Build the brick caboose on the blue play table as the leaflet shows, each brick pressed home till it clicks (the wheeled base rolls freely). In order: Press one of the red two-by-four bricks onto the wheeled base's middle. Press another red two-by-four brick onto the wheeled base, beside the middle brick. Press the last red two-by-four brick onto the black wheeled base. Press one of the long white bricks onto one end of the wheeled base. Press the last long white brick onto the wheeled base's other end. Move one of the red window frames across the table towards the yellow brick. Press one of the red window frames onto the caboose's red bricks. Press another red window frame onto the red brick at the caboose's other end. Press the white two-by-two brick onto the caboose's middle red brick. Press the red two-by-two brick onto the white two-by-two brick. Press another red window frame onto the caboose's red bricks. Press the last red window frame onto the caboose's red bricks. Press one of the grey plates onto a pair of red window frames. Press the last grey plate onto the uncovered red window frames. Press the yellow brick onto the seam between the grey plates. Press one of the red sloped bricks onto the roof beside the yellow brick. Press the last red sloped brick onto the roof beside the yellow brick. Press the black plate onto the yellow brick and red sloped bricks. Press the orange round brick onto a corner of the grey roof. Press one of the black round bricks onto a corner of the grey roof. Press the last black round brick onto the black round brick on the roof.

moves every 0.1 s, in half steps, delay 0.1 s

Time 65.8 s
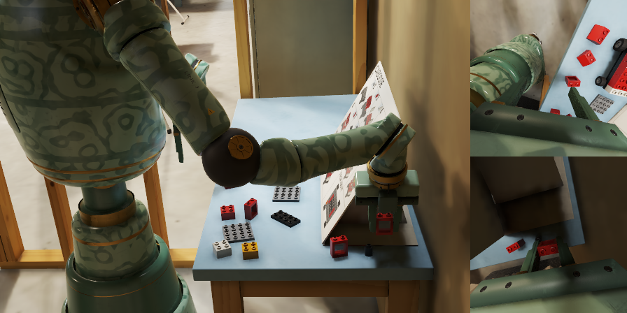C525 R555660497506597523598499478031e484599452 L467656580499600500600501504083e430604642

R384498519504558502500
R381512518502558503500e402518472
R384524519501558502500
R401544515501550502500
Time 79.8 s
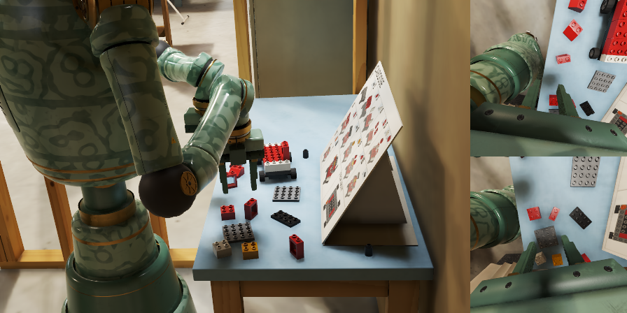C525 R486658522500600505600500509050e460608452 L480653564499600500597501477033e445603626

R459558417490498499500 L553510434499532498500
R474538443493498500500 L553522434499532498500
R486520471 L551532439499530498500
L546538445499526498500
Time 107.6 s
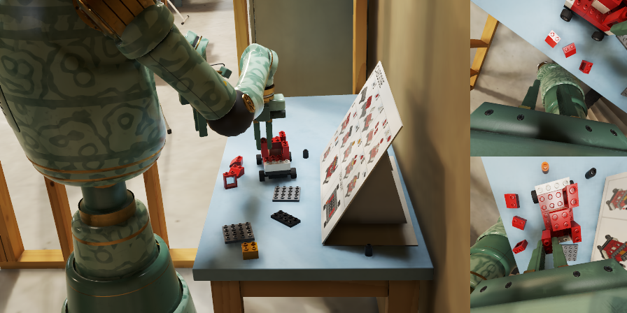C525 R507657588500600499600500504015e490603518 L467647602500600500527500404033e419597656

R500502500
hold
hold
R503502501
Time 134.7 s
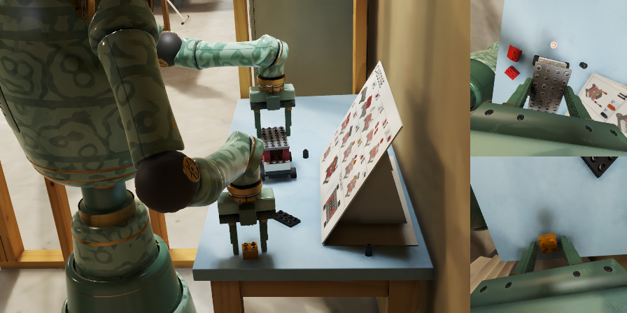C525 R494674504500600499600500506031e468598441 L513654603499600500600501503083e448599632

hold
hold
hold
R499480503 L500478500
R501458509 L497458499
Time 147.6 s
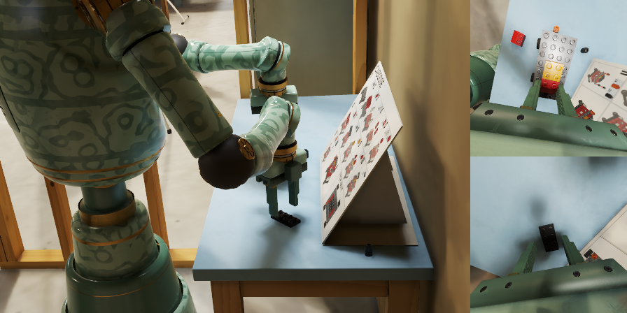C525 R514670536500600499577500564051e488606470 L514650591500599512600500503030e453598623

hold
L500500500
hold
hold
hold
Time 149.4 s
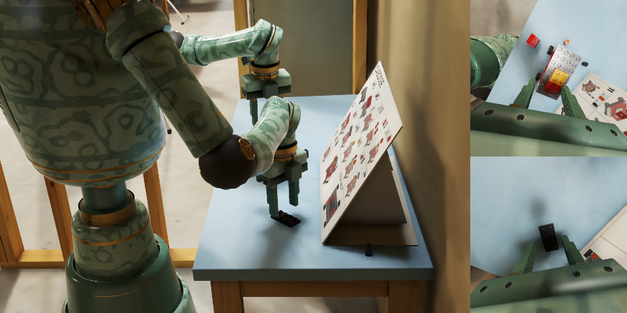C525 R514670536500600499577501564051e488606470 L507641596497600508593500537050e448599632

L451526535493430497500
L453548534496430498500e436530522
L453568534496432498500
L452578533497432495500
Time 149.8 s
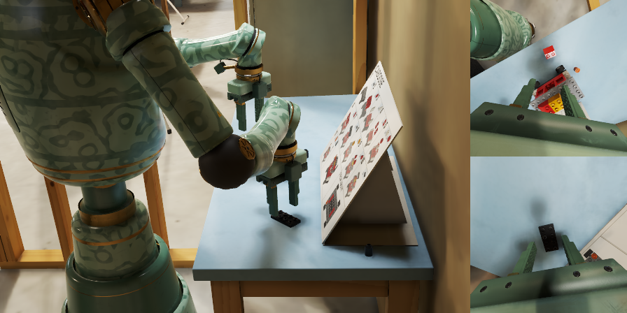C525 R514670536500600499577501564051e488606470 L497649603497600503562500578050e434604638

L457580532498436494500
L463572528500448496500
L476552518498466497500
L488530507499484498500
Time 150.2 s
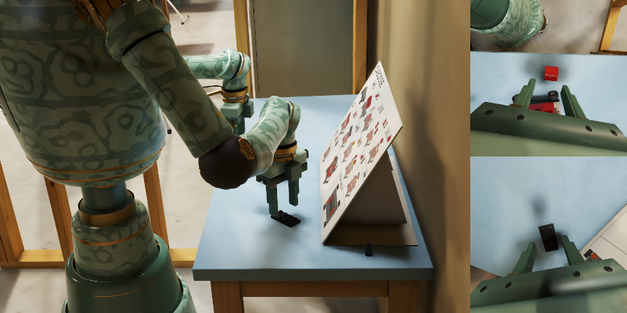C525 R514670536500600499577501564051e488606470 L488665609499600500524500597050e422609639

L497512502502494499500
hold
L500500500
hold
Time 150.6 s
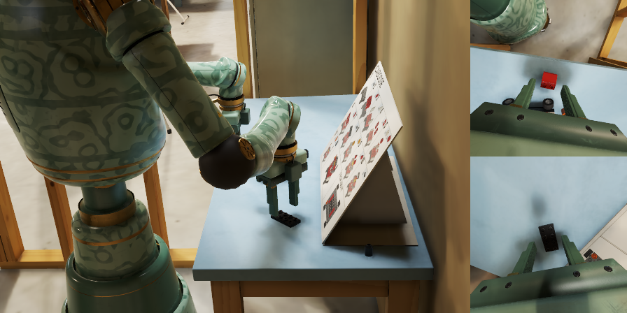C525 R514670536500600499577501564051e488606470 L488667610500600500519500598050e421609638

L498502501
L500508500
L500518500
L500524500
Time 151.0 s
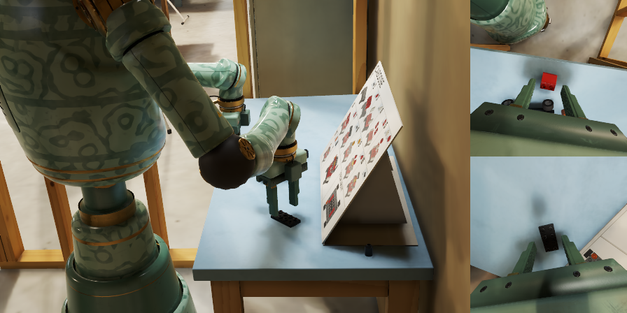C525 R514670536500600499577501564051e488606470 L488669610500600500519500598050e421609638

L500524500
L500518500
L500512500
L499506498
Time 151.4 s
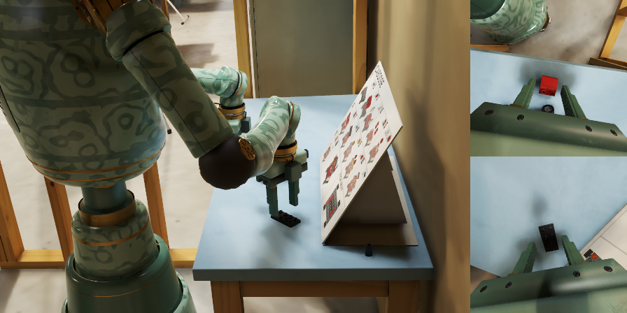C525 R514670536500600499577501564051e488606470 L488674610500600500519500598050e421610637

hold
hold
L500500500500500500460
L500500500500500500460
L500498500500500500463
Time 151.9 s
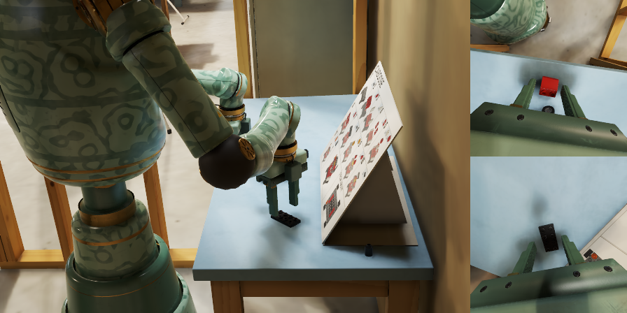C525 R514670536500600499577501564051e488606470 L488674610500600500519500598031e421610637

hold
hold
hold
L500480500500502500500
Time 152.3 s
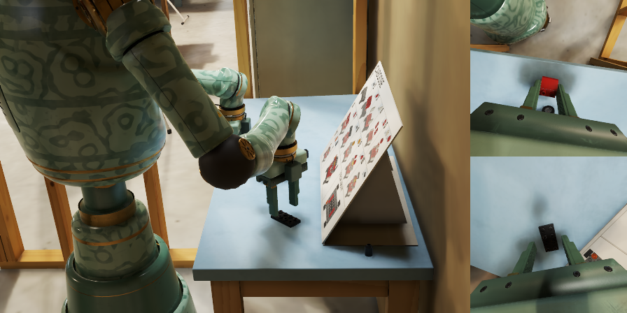C525 R514670536500600499577501564051e488606470 L488674610500600500519500598031e421610637

L503456501500506500500
L513430499500520500500
L525414498498538501500
L537406498498556501500
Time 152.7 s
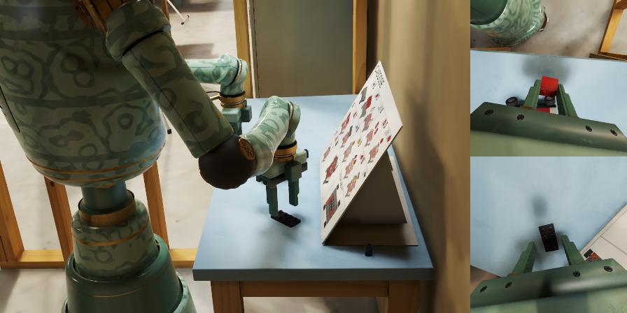C525 R514670536500600499577501564051e488606470 L490660610500600500534500594031e424607640

L544410498501566502500
L547428496501572502500e560470505
L547450496499572503500e553476495
L547474496500570500500e544482487
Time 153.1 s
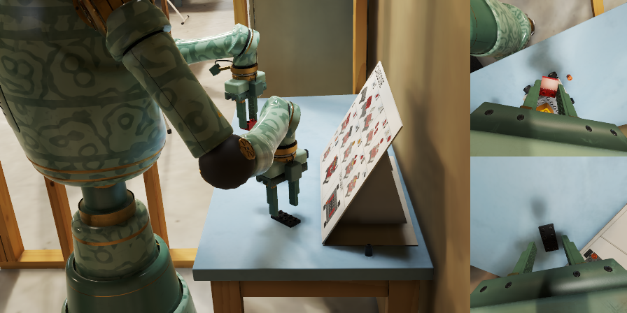C525 R514670536500600499577501564051e488606470 L500645609499600500575501566031e436601642

L547490496500570500500e539486483
L546500497500570500500e535490480
L544502498499566498500
L533508500501552497500
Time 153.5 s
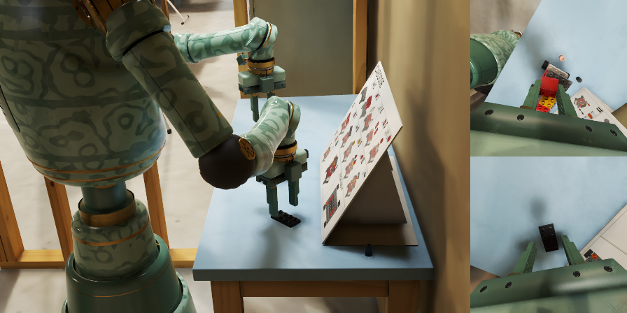C525 R514670536500600499577501564051e488606470 L510645609499600500598501520031e445598638

L521514499501534497500
L510516494500518500500
L502512489500506500500
hold
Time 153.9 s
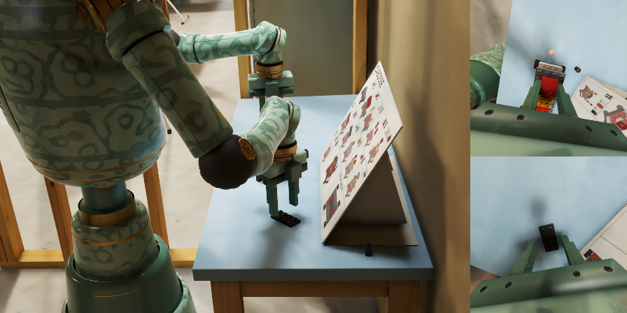C525 R514670536500600499577501564051e488606470 L513648608499600500600501503031e447598635

L498502497
hold
hold
L499502498
L500504496
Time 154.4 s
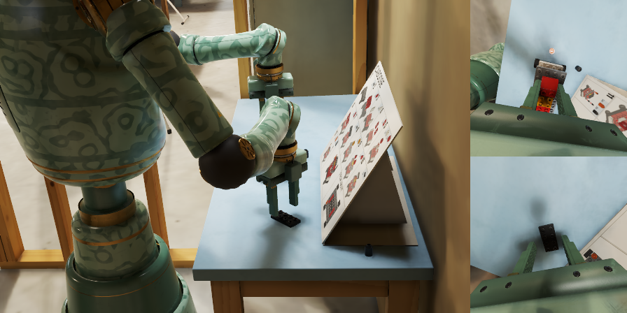C525 R514670536500600499577501564051e488606470 L513648607499600500600501504031e447598635

hold
L499502498
L499504498
L499506498
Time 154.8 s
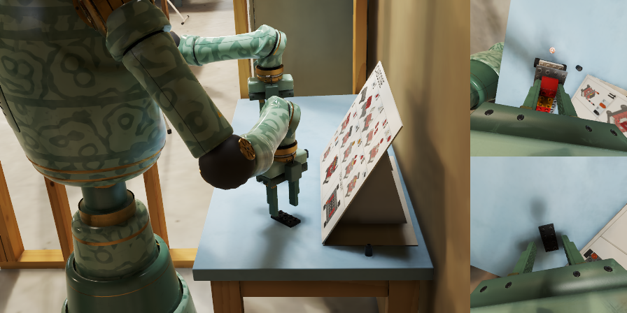C525 R514670536500600499577501564051e488606470 L513649607499600500600501504031e447598635

L502504499
L502504499
L500510500
L500518500
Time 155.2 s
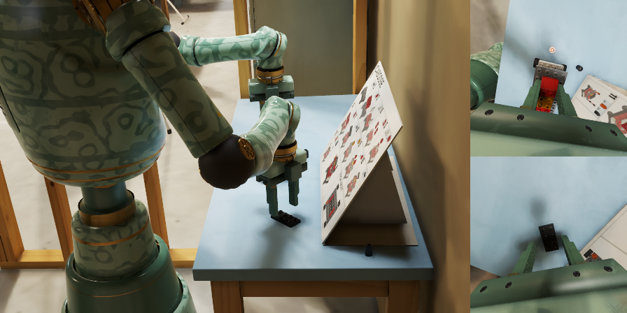C525 R514670536500600499577500564051e488606470 L513650607499600500600501504031e447599634

L500518500
L498514501
L498510501
L498504501
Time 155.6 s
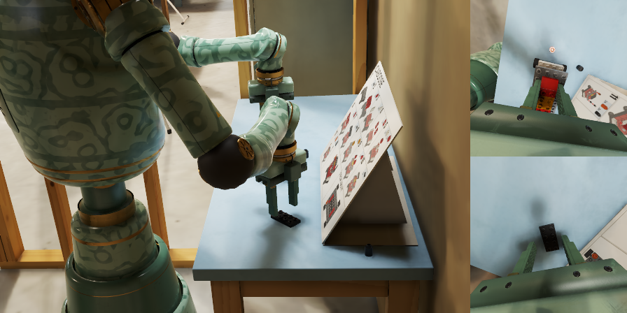C525 R514670536500600499577500564051e488606470 L513650606500600500600500504031e447599634

L498502501
hold
R500498500
hold
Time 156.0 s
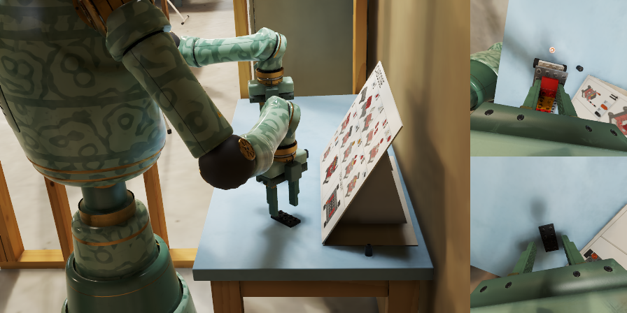C525 R514670536500600499577501564051e488606470 L513650607500600500600500504031e446599634

hold
R502508499
R503516498
R502522499
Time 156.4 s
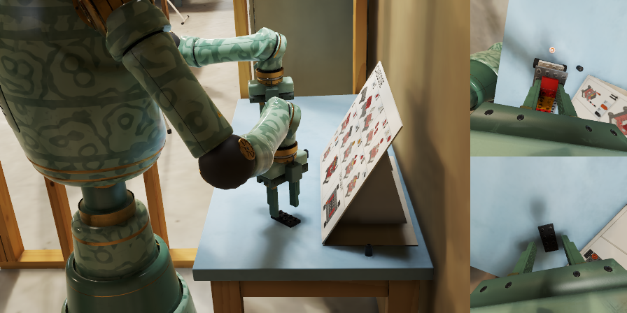C525 R514672536500600499577501564051e488606470 L513650607500600500600500504030e446599634

R500524500
R500520500
R500514500
R500508500
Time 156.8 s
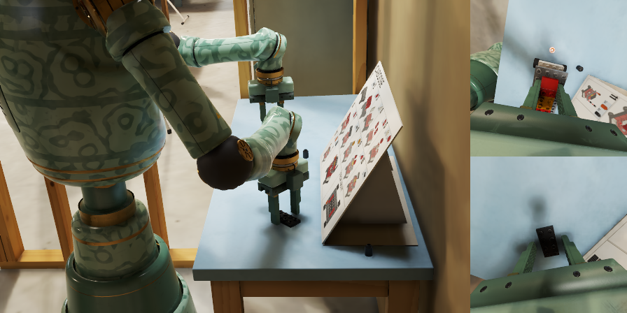C525 R515676536500600499577501564051e487607471 L513650607500600500600500504030e446599634

hold
hold
R500498500500500500460 L500502500500500500520
R500500500500500500460
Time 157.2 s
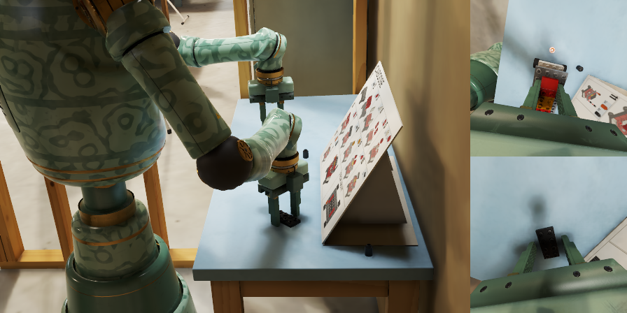C525 R515677536500600499577501564047e487607471 L513650607500600500600500504038e446599634

R500500500500500500460
R499500498500500500490
R499500498500500500490
R500500500500500500490
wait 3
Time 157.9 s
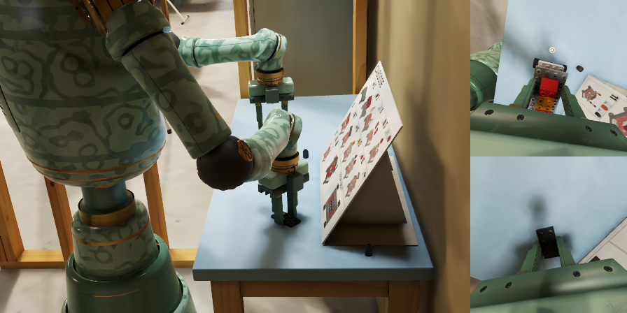C525 R515677536500600499577501564031e487607471 L513651607500600500600500504051e446599634

hold
R498482501 L498480501
R499462506 L498460501
R498438527500508500500 L496454509500496500500
R498422553500516500500 L494464525500492500509
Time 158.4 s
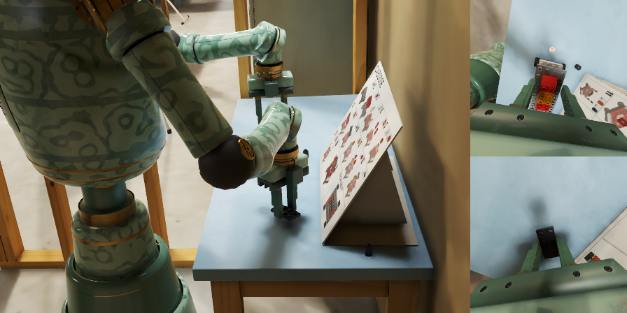C525 R515669538500600500578500563031e489606471 L513644607500600500600500505051e447597636

R499412584500524500500 L487488558500482500500
R497412604500532500500 L480518588500470500500e461504536
R495414615498534501500 L475546606500464500500e450512534
R495418615498534501500 L474562609500464500500
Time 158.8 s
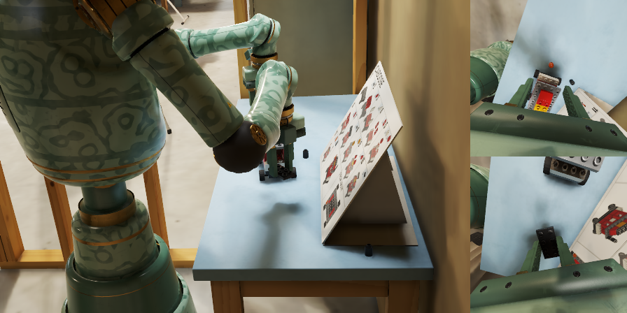C525 R514651558500600499589500545031e495605489 L509647624500600500597500524060e440597644

R496436614500534500500 L477556588500472500500
R498460613502534499500 L486536556500482500500
R498480613502534499500e490476611 L493518526500490500500
R496494609502534499500 L496504509
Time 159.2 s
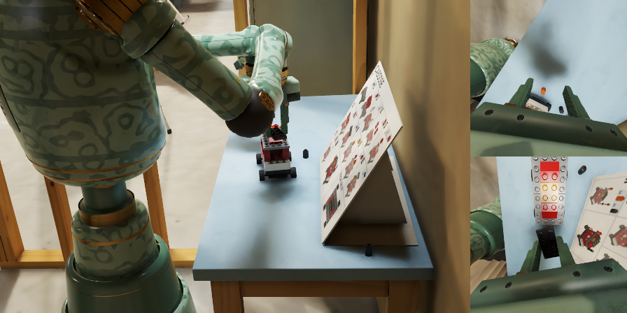C525 R514641583500600499598500521031e498599514 L506656637500600499592501538060e435598647

R495504593502528499500
R498512568503520498500 L500498500
R499520536504512500500
R501522513
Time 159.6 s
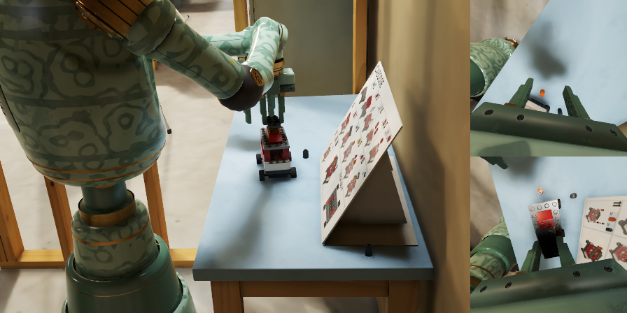C525 R513644598500600499600500505031e495594529 L506656638500600500592500539060e434598647

R500516500
hold
hold
hold
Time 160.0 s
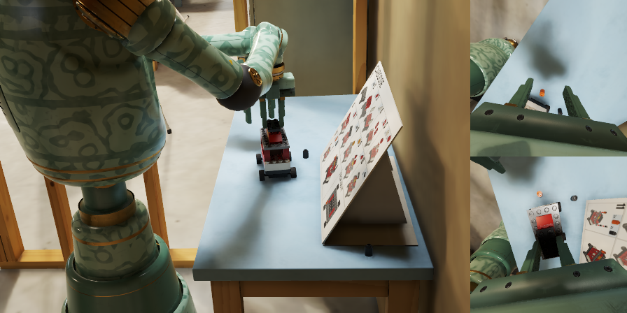C525 R513646598500600500600500505031e494594529 L506656638500600500592500539060e434598647

R501502502
R500506504
R499506503
R500504500
R500504500
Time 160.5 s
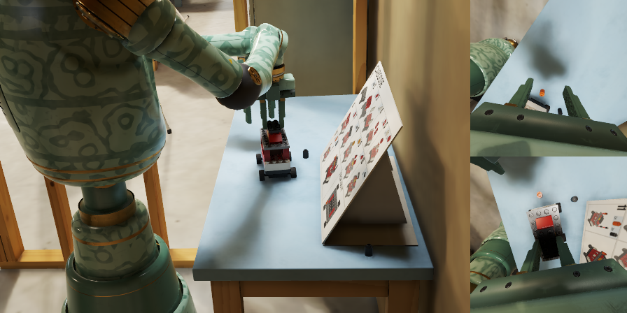C525 R513647599500600500600500505031e494594529 L506656638500600500592500539060e434598647

hold
R500504500
R502506499
R502516496
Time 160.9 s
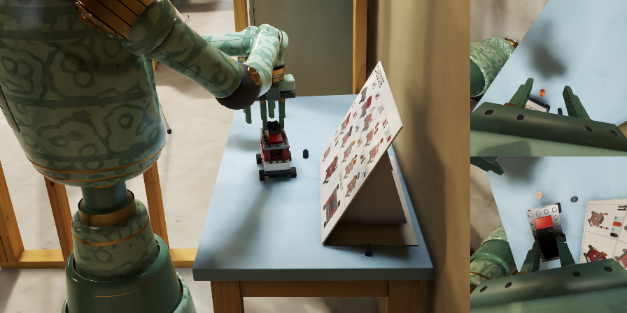C525 R514647599500600500600500505031e494594530 L506656638500600500592500539060e434598647

R502524496499500498500
R501528494
R500524496
R500514496
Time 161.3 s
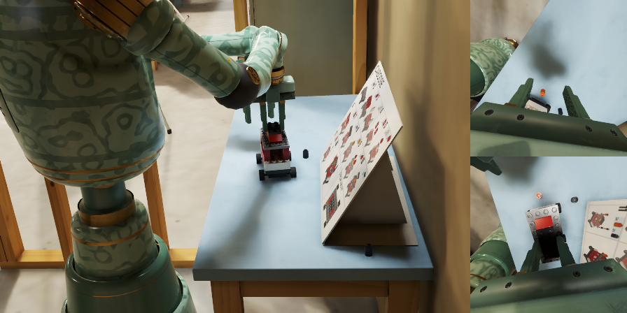C525 R514649599501600500600499505031e494594530 L506656637500600500592500539060e434598647

R501502497
R499498498
hold
hold
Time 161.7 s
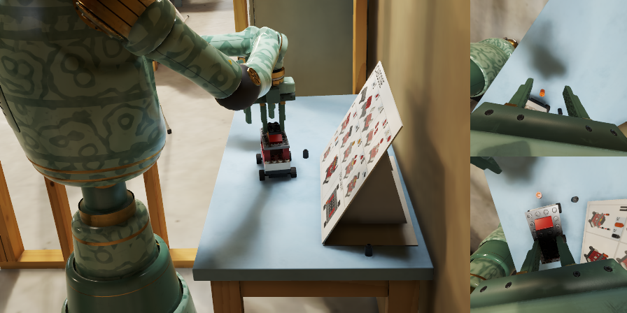C525 R514649599500600500600500505031e493594529 L506656638500600500592500539060e434598647

hold
hold
hold
hold
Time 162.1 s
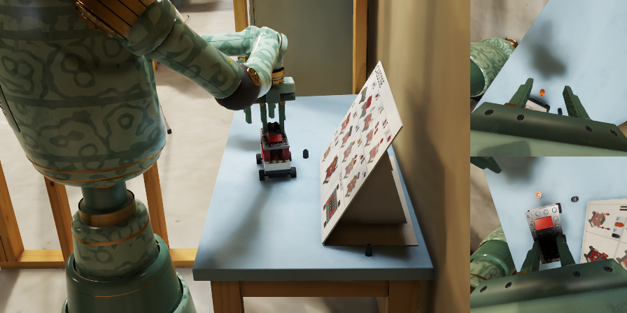C525 R514649599500600500600500505031e493594529 L506656638500600500592500539060e434598647

hold
R500498500500500500520
hold
hold
hold
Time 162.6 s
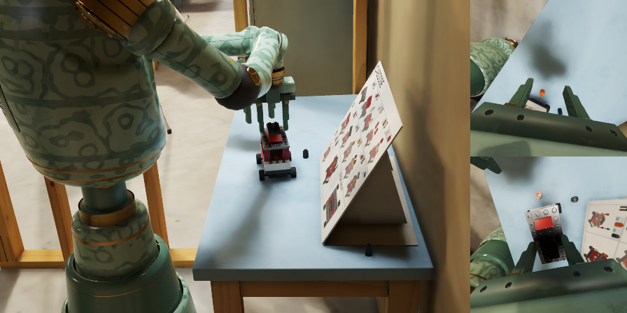C525 R514649599500600500600500505051e494594530 L506656638500600500592500539060e434598647

R498488494498506501500
R499470487497516499500
R497450476494532502509
R495432463491550501500
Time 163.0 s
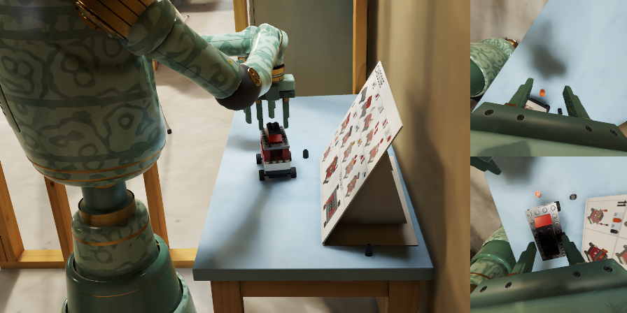C525 R513644597500600498600500496051e494595528 L506656638500600500592500539060e434598647

R495434456489560502500e529488479
R494458454489564505500e551472468
R495484458487558506500e549472469
R495502470492542505500
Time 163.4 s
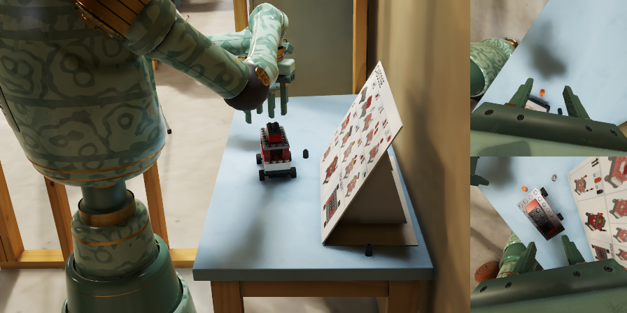C525 R512633588497600492589500454060e502591522 L506656638500600500592500539060e434598647

R497508483495524503500
R497506492497510502500
hold
hold
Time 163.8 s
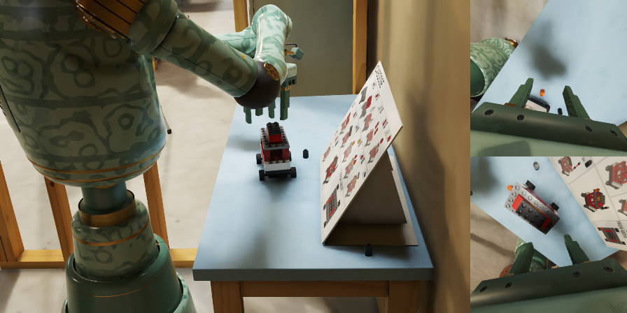C525 R512634585493599490581499441060e503591521 L506656638500600500592500539060e434598647

hold
hold
B503502500
B505503500
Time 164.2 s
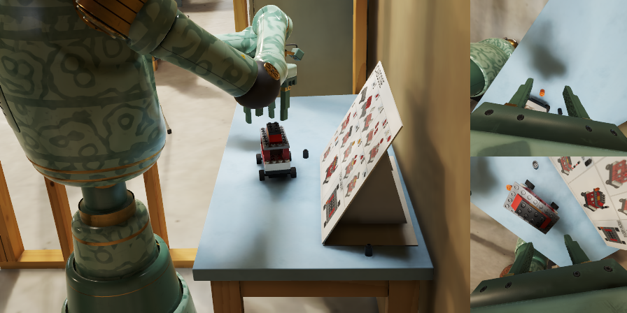C525 R512634585493599490581499441060e503591521 L506655638500600500592500539060e435598648

B506504500
B506504500
R497498499 B505503500
hold
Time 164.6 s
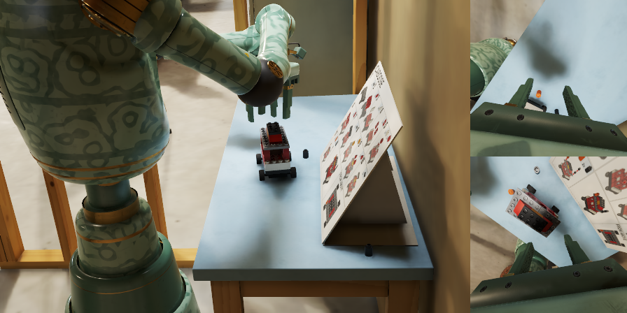C525 R514634588493599489581499441060e505591523 L508656640500600500592500539060e436598650

hold
R499498498
hold
hold
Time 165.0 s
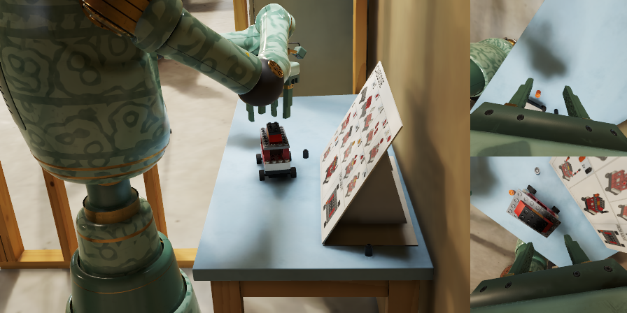C525 R514634588493599490581499441060e505591524 L508656640500600500592500539060e436598650

hold
hold
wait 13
R496494490502500499500 L500492493497504499500
R491492478e514500470 L503488486493512497474
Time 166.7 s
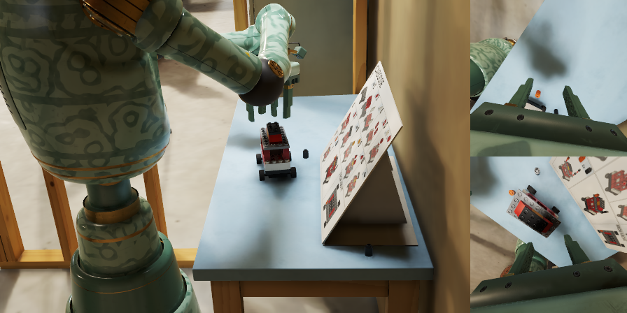C525 R514634587493599490581499441060e505591523 L508655640500600499593501538060e436598650

R479514456503500498500e509518447 L507494474488522496500
R473540439507500496500e489540426 L509506459481530496500
R467562426508500495500e470556412 L510524449475536494500
R465568423508500495500e458558408 L510536449475540494500
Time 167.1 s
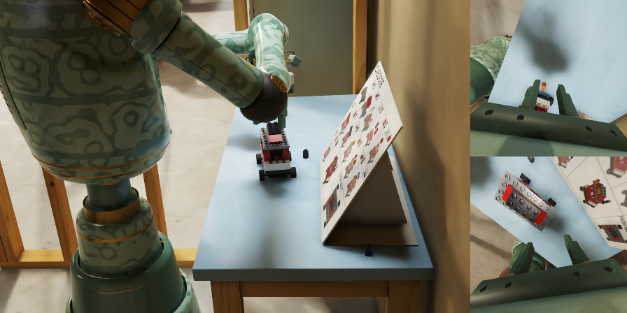C525 R509641576497600495581499441060e504598508 L510657632502599486598501518034e437599648

R465570425507500496500 L508544450475540497500
R470562434507500496500 L507542455477534498500
R479546452 L506530468483524499500
R486530466502500499500 L502518480490516499500
